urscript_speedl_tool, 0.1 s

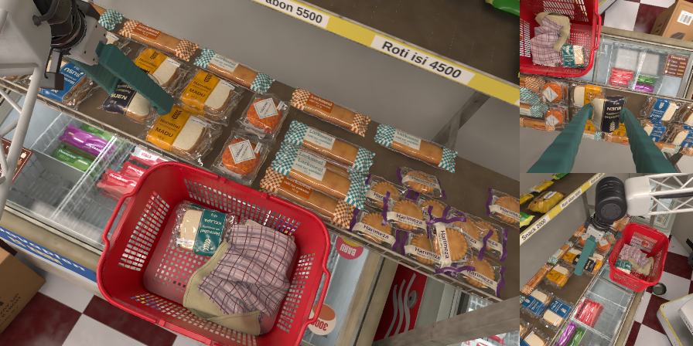R -172 694 569, 16 90 40, -94 1 34, 89. Camera 1836, 11 86 49, 99 -13 0

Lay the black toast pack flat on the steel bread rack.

speedl(in_tool([-0.118, 0.179, 0.081, 0.01, 0.11, 0.13]), a=5)
rq_move(137)
